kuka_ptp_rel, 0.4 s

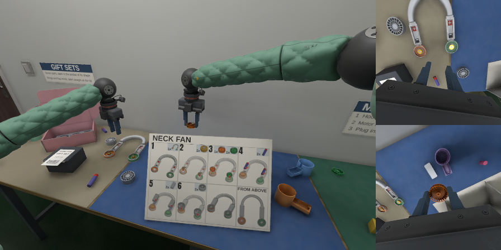R joints 116 -4 -113 75 -58 75 -110, 769 283 210, 0 0 -100, 0 -100 0, 43. L joints 37 80 -22 108 86 -107 13, 631 624 171, 0 0 -100, -17 -98 0, 36. Torso joints 564. Base. Camera 147 41 551, 82 34 -46, 38 -92 0

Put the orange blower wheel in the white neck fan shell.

R: PTP_REL {A1 0.05, A2 0.17, A3 0.02, A4 0.20, A5 -0.01, A6 -0.07, A7 0.02}
R: GRIP(37.0)
L: PTP_REL {A1 0.12, A2 -0.07, A3 0.00, A4 0.13, A5 -0.04, A6 -0.16, A7 0.15}
SET_base({forward 12.9, left 76.8, turn_left 2.91})
